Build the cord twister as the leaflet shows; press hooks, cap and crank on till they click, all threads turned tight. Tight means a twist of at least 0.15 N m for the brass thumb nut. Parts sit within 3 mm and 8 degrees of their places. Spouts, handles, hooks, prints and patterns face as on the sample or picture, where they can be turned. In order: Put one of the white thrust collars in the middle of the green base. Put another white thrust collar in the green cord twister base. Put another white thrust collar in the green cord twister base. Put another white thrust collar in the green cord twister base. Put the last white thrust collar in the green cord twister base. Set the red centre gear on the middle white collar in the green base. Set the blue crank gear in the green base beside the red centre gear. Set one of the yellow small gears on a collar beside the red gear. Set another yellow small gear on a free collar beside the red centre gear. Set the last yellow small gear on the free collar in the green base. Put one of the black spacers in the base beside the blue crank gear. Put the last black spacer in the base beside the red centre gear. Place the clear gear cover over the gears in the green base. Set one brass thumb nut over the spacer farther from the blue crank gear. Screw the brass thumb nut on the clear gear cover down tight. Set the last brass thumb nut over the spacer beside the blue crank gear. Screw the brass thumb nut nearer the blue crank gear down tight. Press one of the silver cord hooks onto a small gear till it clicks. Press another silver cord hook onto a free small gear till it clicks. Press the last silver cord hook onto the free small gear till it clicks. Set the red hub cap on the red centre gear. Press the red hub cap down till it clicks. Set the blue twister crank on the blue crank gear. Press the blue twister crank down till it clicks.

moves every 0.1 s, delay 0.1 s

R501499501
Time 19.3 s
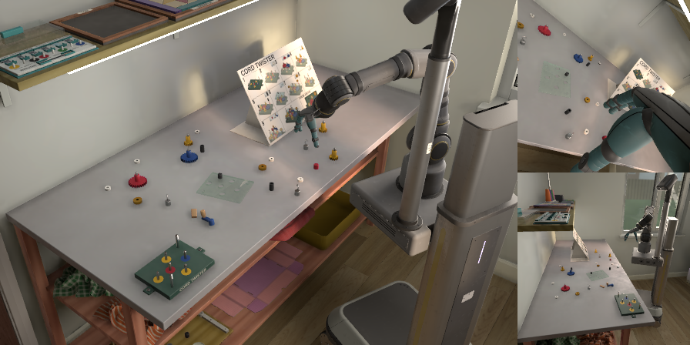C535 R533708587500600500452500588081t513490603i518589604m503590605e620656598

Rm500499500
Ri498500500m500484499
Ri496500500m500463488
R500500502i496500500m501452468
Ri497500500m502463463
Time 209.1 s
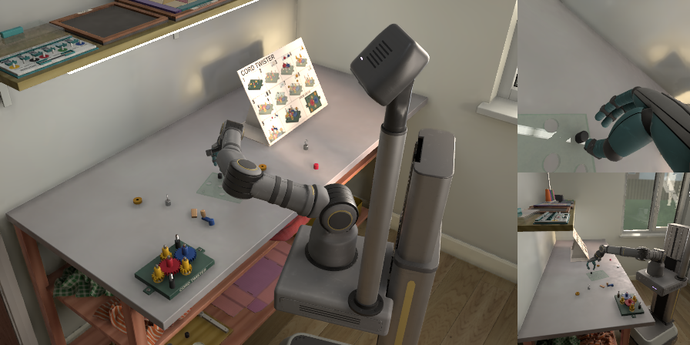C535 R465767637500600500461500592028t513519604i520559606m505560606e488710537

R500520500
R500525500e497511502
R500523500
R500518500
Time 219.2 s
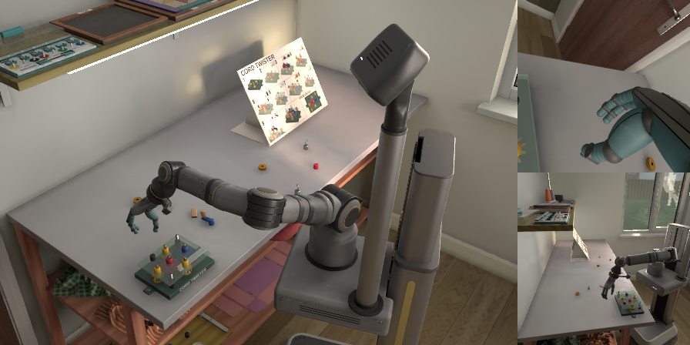C535 R416762553506600503401505510042t513512605i520566605m506566605e497705503

R481507565499512502500
R481506565499512502500
R481506565499512503500
R481506565500512503500e484521554
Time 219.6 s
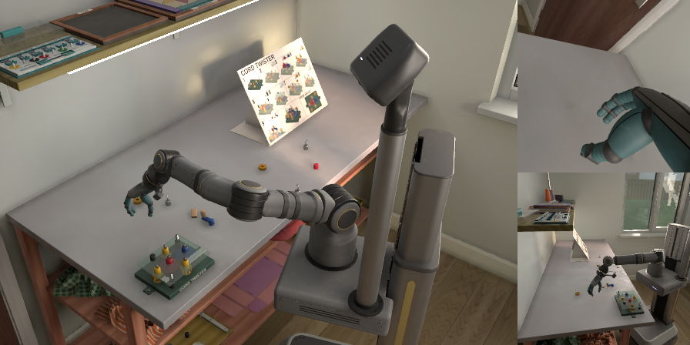C535 R408765578504600501403503526042t513512605i520566605m506566605e489711519

R480506564500512503500e488525558
R481508562500512502500e493527563
R485510550499510502500e498523557
R490510537499507502500e502519544
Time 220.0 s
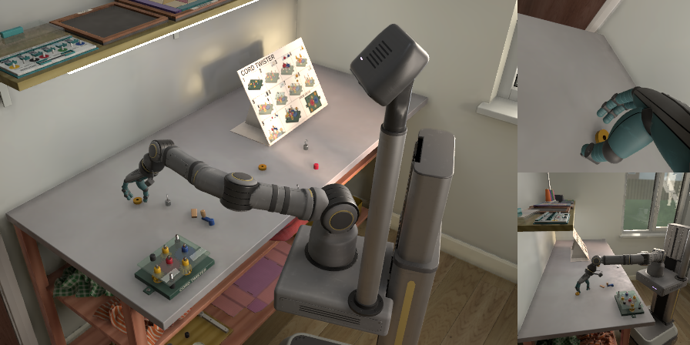C535 R402767596502600500407502538042t513512605i520566605m506566605e485719540

R494507520
hold
hold
hold
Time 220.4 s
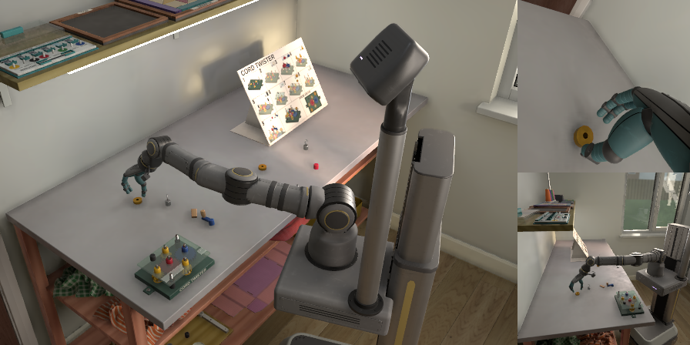C535 R400769603501600499409501542042t513512605i520566605m506566605e486722546

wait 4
R500499499
hold
hold
R501500500
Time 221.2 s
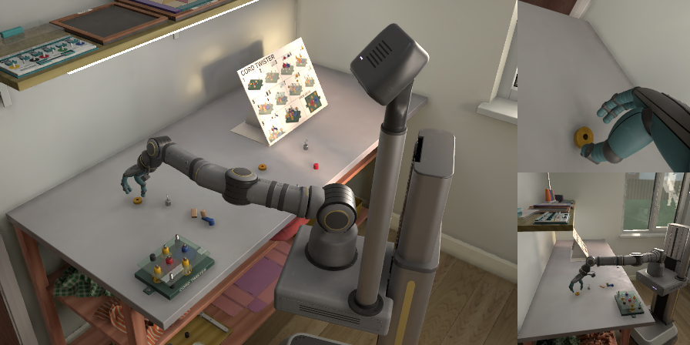C535 R400769603500600500409501542042t513512605i520566605m506566605e486722546

hold
hold
R500504501
R501510501
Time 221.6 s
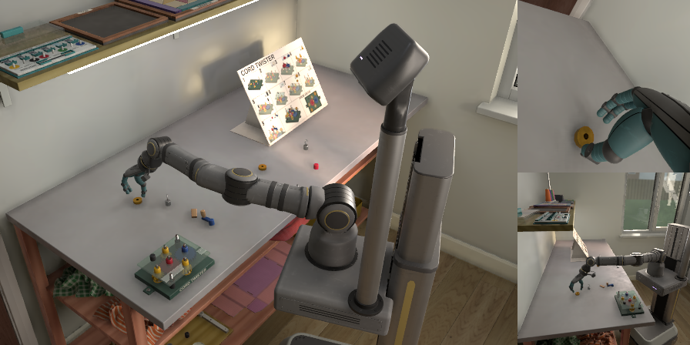C535 R400769603500600500409500542042t513512605i520566605m506566605e486722546

R501517502
R501521501
R501519501
R501515501
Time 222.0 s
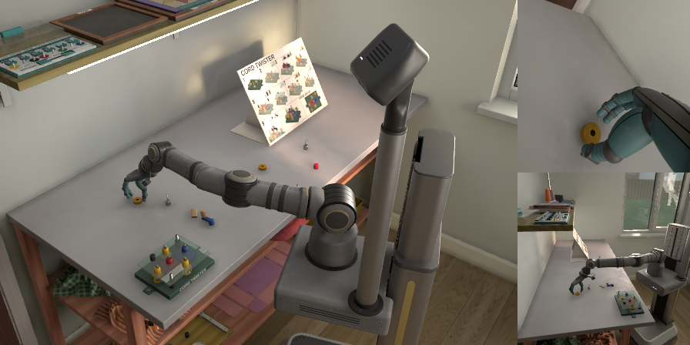C535 R400776603500600500409501542042t513512605i520566605m506566605e486725545

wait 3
R500500500
hold
hold
Rt500506500i500495500m500495500
hold
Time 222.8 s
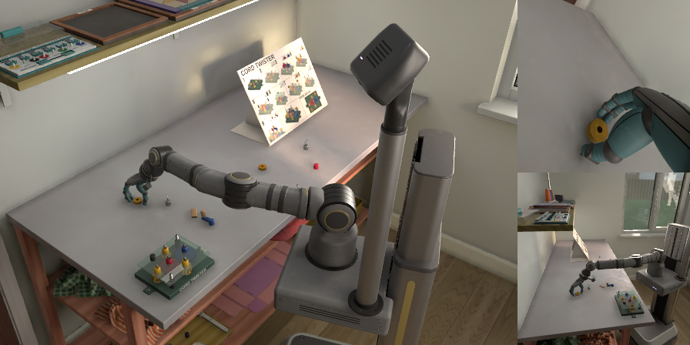C535 R400778603500600500409500542042t513512605i520566605m506566605e486725545

Ri500495500m500495500
Rt500505500i500495500m500495500
Rt500505500i500496500m500495500
Rt500505499i500496500m500495500
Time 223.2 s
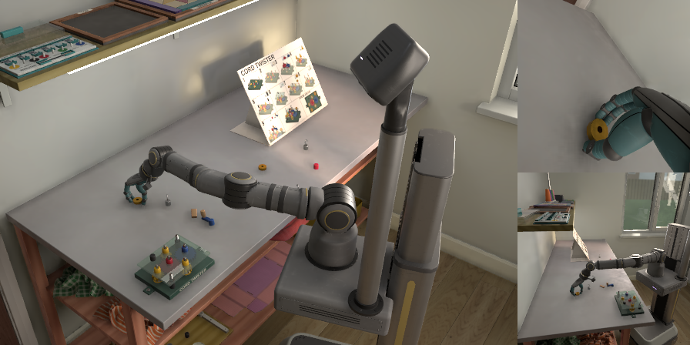C535 R400778603500600500409501542030t513518605i520560605m506560605e486725545

Rt500506499i500496500m500495500
Rt500501500i500496500m500497500
Ri499500500m500499500
Rt500505499i499499500m500498499
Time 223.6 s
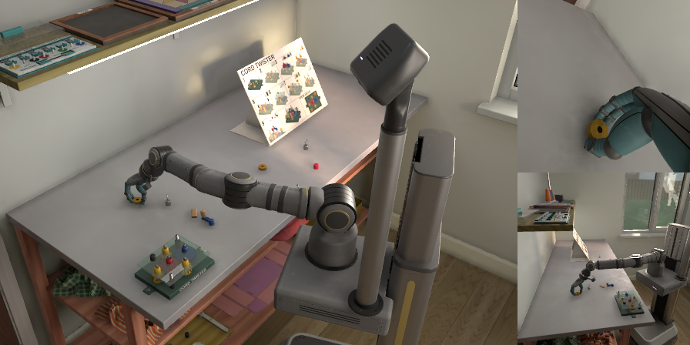C535 R400778603500600500409500542025t513519605i520556605m506557606e486725545

Rt500511497i499498499m500496498
Rt501513497i500496499m500495498
Rt500511497
Ri500494499m499494498
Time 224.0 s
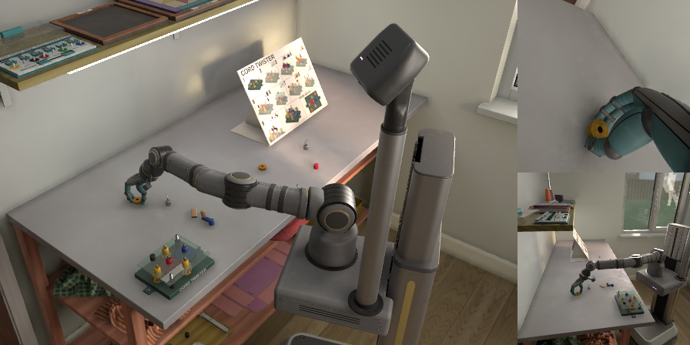C535 R400778603500600500409500542023t513522604i520557605m506557605e486725545

R500496500
R500489500i499495499
R501475500501498501500
R501458499501494500500
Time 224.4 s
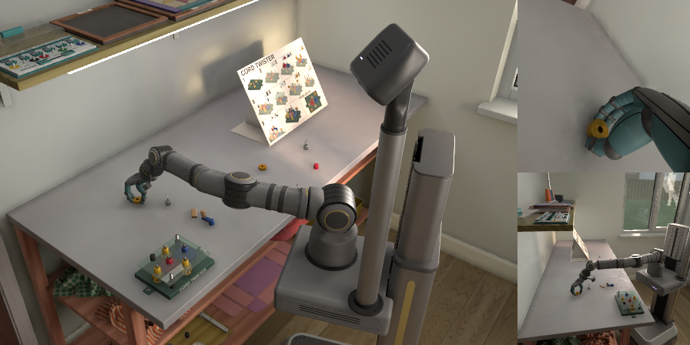C535 R400776603500600500409500542022t513521604i520556605m505556605e486724545

R505451490500489500500
R511455475500483500500e502470477
R518469457500479500500
R522482444500477500500
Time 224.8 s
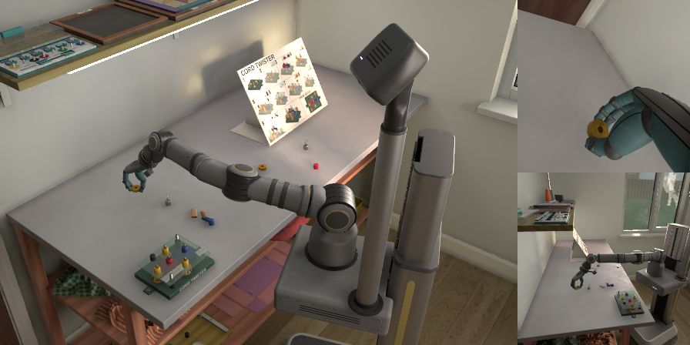C535 R402761599500600500404500529022t513521604i520556605m505556605e486714539

R525491439500477500500
R526496436500477499500e514472450
R527497436500477499500e517475454
R527498436500477499500e520478457
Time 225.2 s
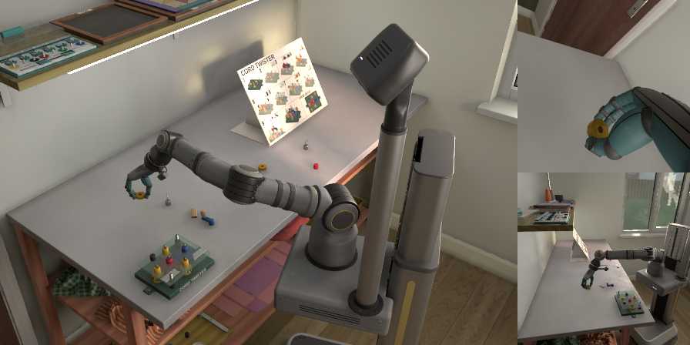C535 R411758576499600501400499499022t513521604i520556605m505556605e491704521

R527497436500477499500e522478461
R526498436499477499500e524480465
R526497436500477499500e525481468
R526498437500477499500e527482470
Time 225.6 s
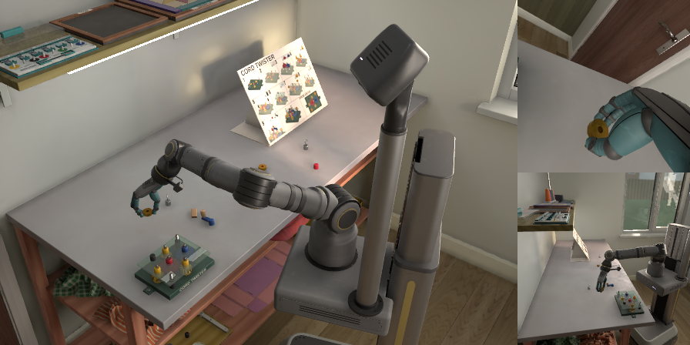C535 R420757554499600501404500473022t513521604i520556605m505556605e499697509

R526498437500477499500e528483472
R526498437500477499500e528485475
R526497437499477499500e529486477
R526497437500477499500e530487479
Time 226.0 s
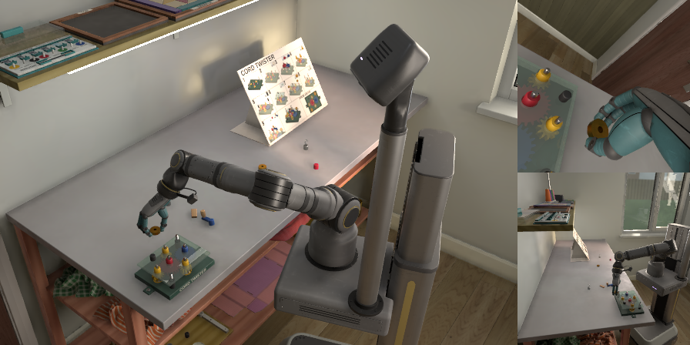C535 R428757536500600501412500452022t513521604i520556605m505556605e509692500

R526498437499477499500e530489481
R525500438500478499500e529491482
R522504446500481500500e523494486
R517509460500485500500e516498489
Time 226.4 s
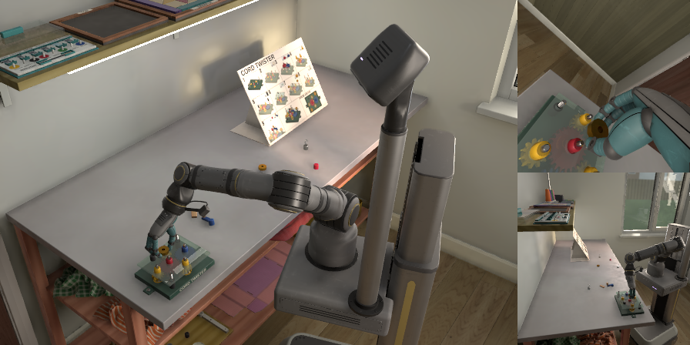C535 R437756514500600501428501431022t513521604i520556605m505556605e519689494

R511510476499491500500
R505507489
hold
hold
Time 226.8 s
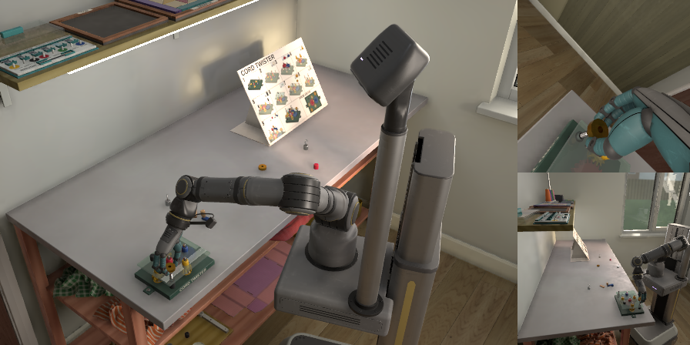C535 R441759506500600501436500423022t513521604i520556605m505556605e521689492

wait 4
R499500502
hold
hold
hold
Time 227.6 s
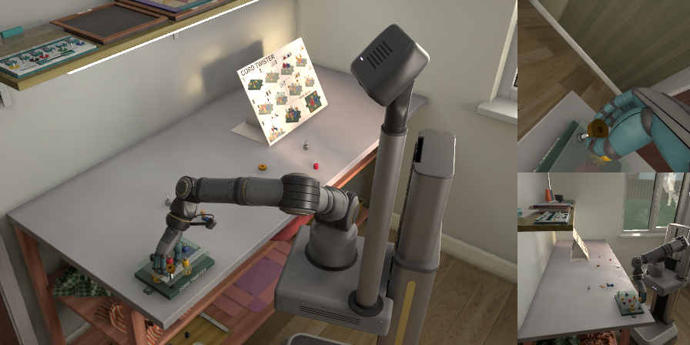C535 R440759506500600501436500423022t513521604i520556605m505556605e520689492

hold
R501502502499500500500
R502505502498500500500
R502508502
R501509501
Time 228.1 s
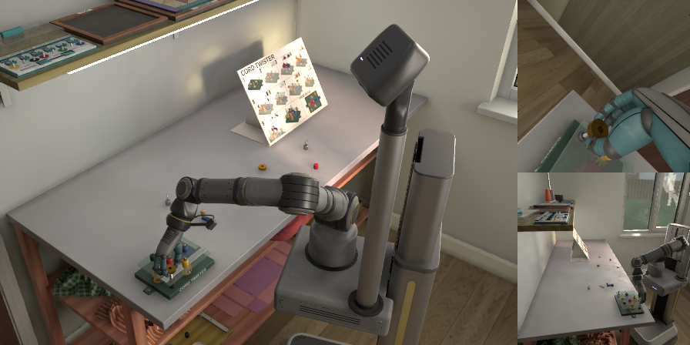C535 R441761506500600499436499423022t513521604i520556605m505556605e520689492

R500510501
R500510501499501500500
R500509501499509500500
R500507501500520499500t499510498m501495499e513502489
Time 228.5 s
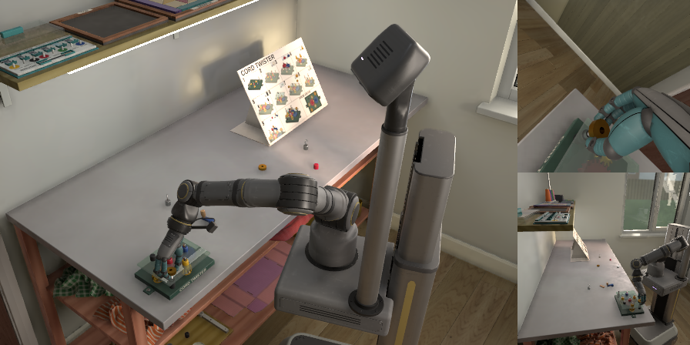C535 R441764506500600498434498425022t513522604i520556605m505556605e519689492

R501502501500536499500e527502481
R501500501500547499500
R500499501500547500500
R500499501500539500500
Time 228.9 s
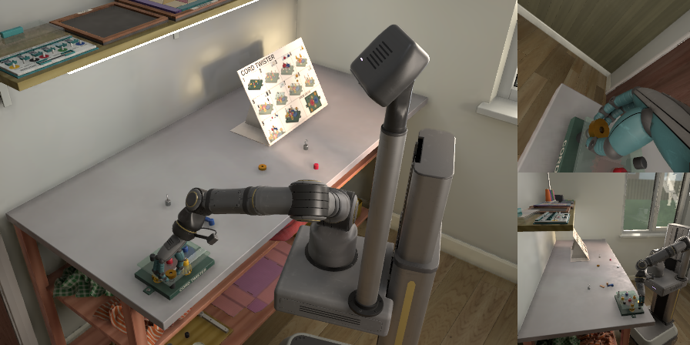C535 R441765506500600499408500462022t512522604i520556605m506557605e529690486

R500499502500524500500
R500499502500512500500
hold
hold
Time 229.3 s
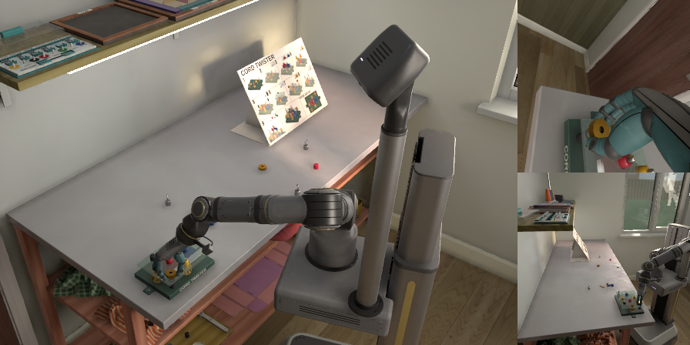C535 R441765506500600498401500483022t512522604i520556605m506557605e533692483

hold
R500500501502496500500e499503498
R500500501504492500500
R500499500507487500500
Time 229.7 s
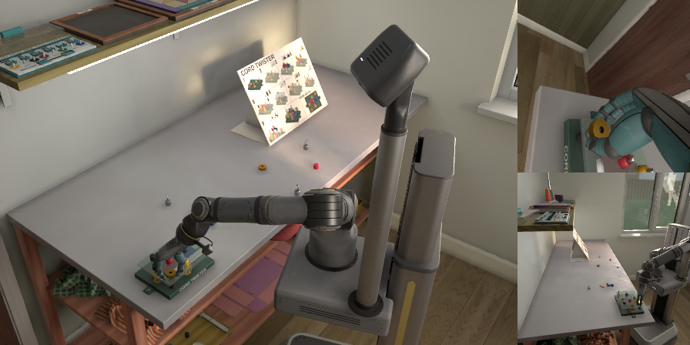C535 R441765506500600500402500480022t512522604i520556605m506557605e533693482

R500499500509482500500
R501500499510479500500t501509498i499494498m499493498
R501500500509477500500
R501500500506476501500e491497505
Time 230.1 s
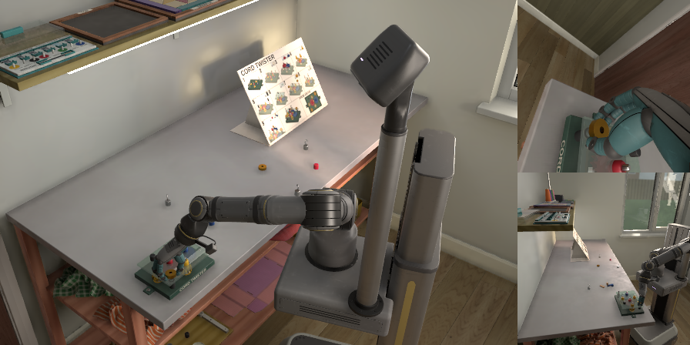C535 R441765506498599511409503459022t513522604i520556605m505557605e532692483

R500499501503477501500
R500499501501480501500
R500499501500484500500
hold
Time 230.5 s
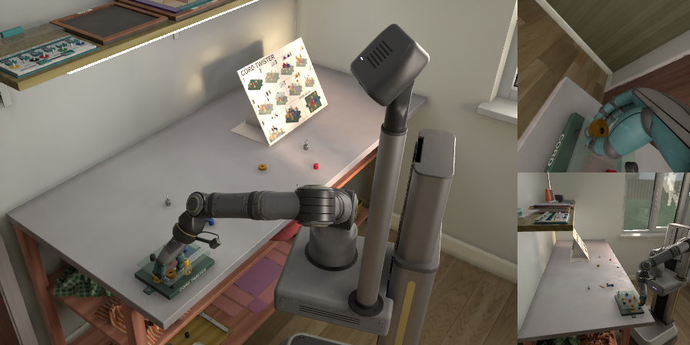C535 R441765506494599513421503439022t513522604i520556605m505557605e528691486

hold
hold
hold
R501500501503500501500
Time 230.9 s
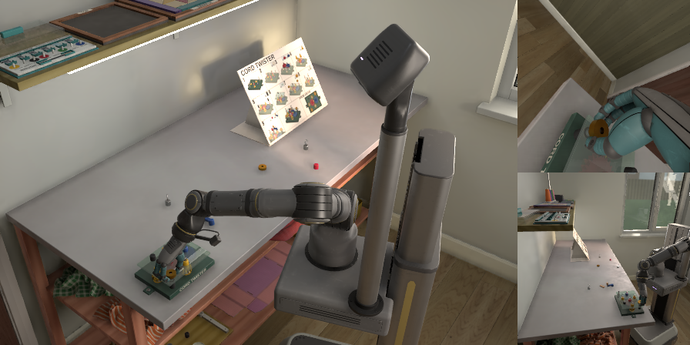C535 R441765506494599512423504436022t513522604i520556605m505557605e527690486

R501501500506501501500
R500501500508506501500
R500501500506513501500
R500500500504519501500
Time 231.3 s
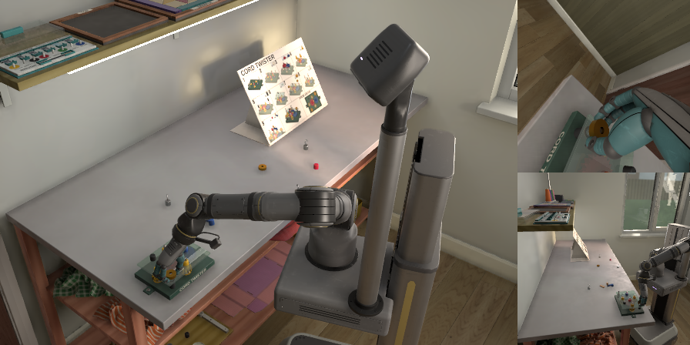C535 R441765506494598520420507441022t513522604i520556605m505557605e530692483

R499500501502522501500e513515485
R499499501501523500500
R499500501500524500500
R499499501500524500500
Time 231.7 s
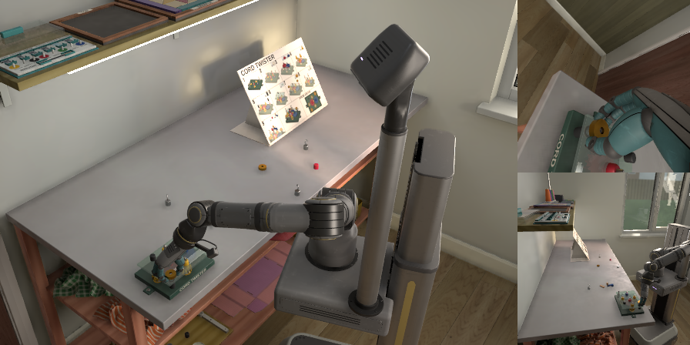C535 R441765506499597522407508464022t513522604i520556605m505557605e534697479

R499500501500523500500
R500499501500519500500
R500499501500515500500
hold
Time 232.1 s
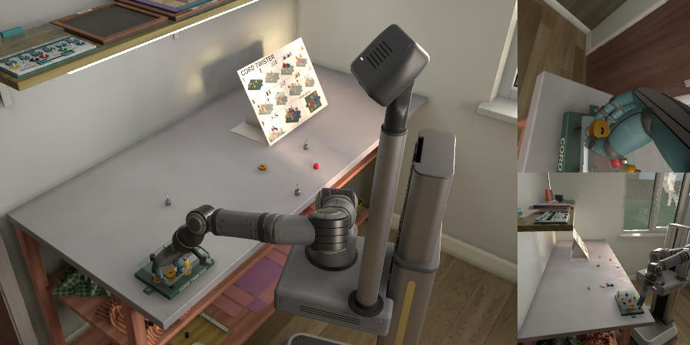C535 R441765506504597522401508486022t513522604i520556605m505557605e536702475

R500500501500504500500
hold
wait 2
Rt499505499i500498500m500496499
Rt501500500i500500501m500499500
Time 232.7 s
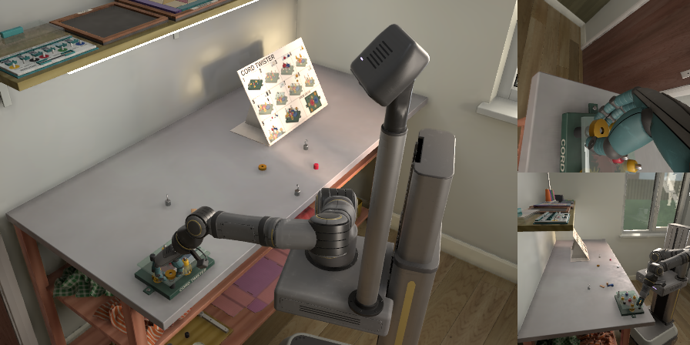C535 R441765506505597522401508490022t513522604i520556605m505557605e536704475

Rt500499500i500501500m500501500
Rt500498500i500502500m500502500
Rt500498500i500502499m500502500
Rt500497500i500503500m500503500
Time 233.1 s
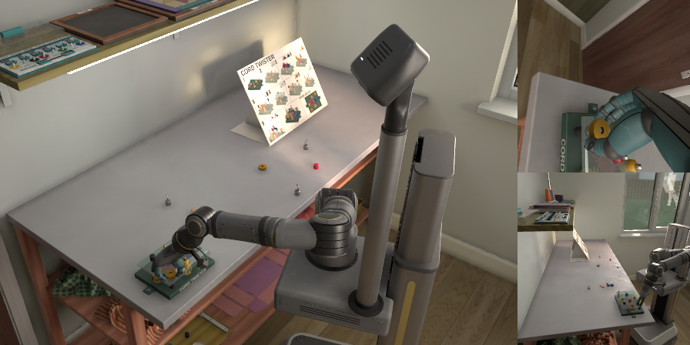C535 R441765506505597522401508490026t513520604i520558605m505559606e537704475

Rt500492500i500510500m500509500
Rt500492500i499512500
Ri499511500
Ri500503500
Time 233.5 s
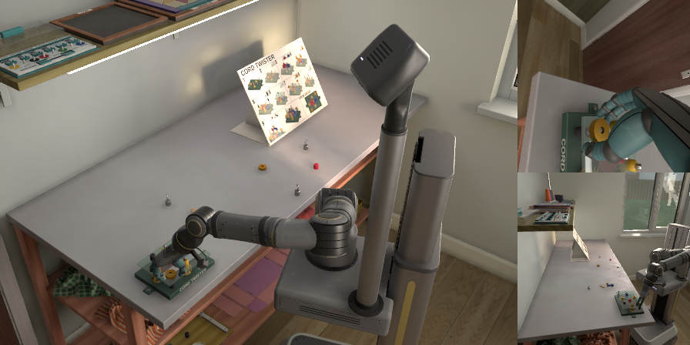C535 R441765506505597522401508490044t513512604i520570605m505568606e537704475

Ri500499500
hold
R498499502497499500500t499499500
R495498502491497501500e491487509
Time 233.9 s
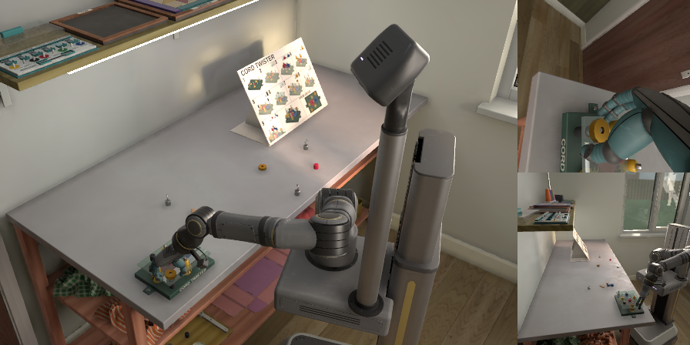C535 R441765506505598522401508490044t513511604i520568605m505568606e536703475

R492497503485494503500e486478516
R490497503481493504500e482475520
R491497501484494504500e484479518
R494498498490496502500
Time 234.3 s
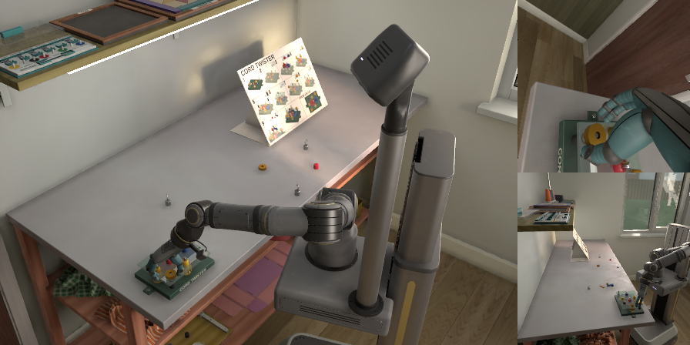C535 R438764506501600504402502482046t513509604i520568605m505568606e531696480

R496498494t500502500
R495499491
R491499490t501506500
R487500492t502508500
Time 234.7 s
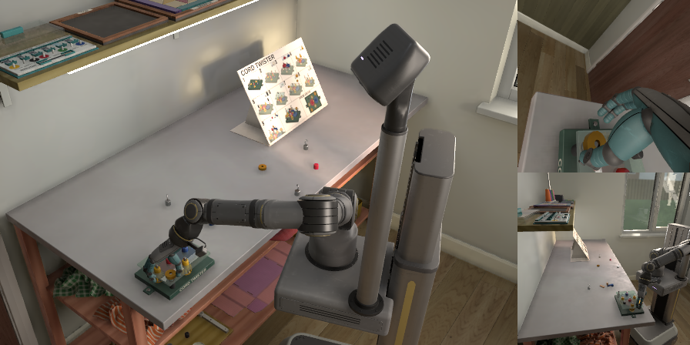C535 R437764503501600500402501480051t512505604i520568605m505568606e530695481

R485500497t501510500
R484500504t499511500
R486500510t496511499
R490500514t494508499
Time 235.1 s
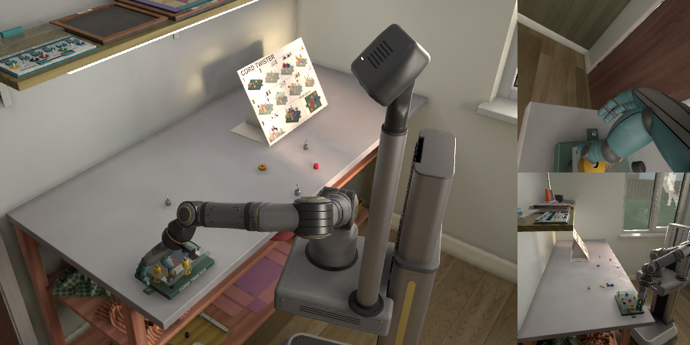C535 R432764502501600500402501480042t519514604i520568605m505568606e527697482

R496500517t491504499
R502500517t491498500
R507501515t493494500
R511501511t496492501e505498499
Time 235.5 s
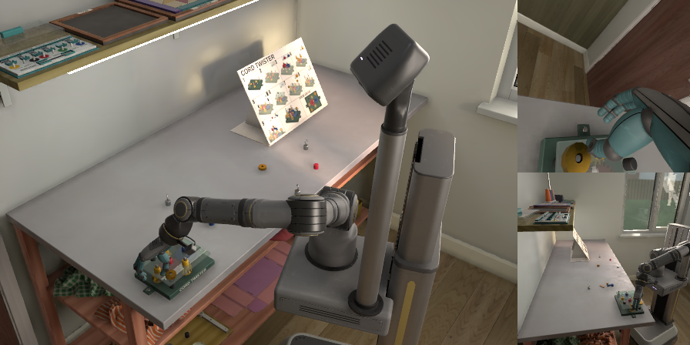C535 R431764507500600500402500480035t510520603i520568605m505568606e524696484

R514501505t498490501
R515500499t500490501
R513500495t502491501
R510500490t504493501
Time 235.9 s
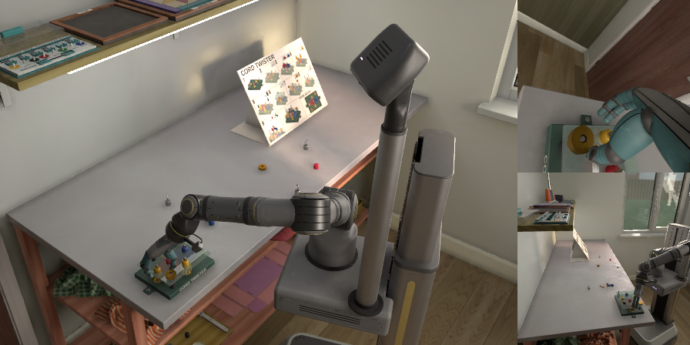C535 R436764508500600500402500480044t506511604i520568605m505568606e528695483

R505500487t506496500
R500500486t507498500
R494500488t507501500
R490500491t506504500
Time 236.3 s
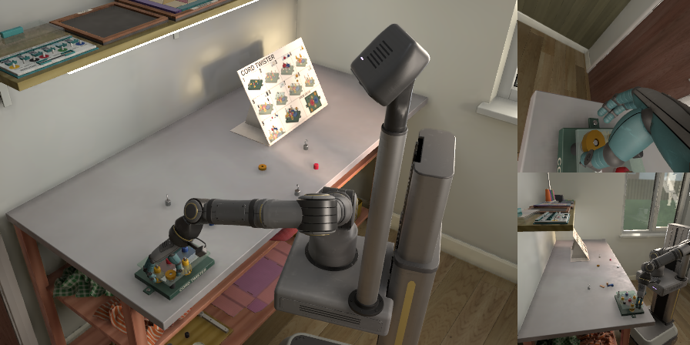C535 R437764503501600500402501480052t512504604i520568605m505568606e530695482

R487500496t504506500
R485500501t501508500
R485499507t499509500
R488499512t496510500
